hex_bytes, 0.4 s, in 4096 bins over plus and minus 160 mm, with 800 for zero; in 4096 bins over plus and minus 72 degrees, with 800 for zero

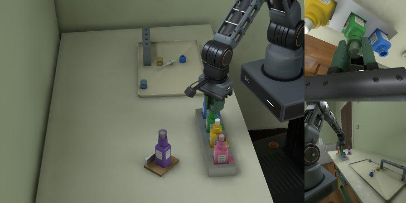R 169 956 1297, 0 100 0, -71 0 70, 25. Base. Camera 1082, -2 58 81, 100 3 0

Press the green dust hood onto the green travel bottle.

8088027FF7F07FF7FC9B8800800800
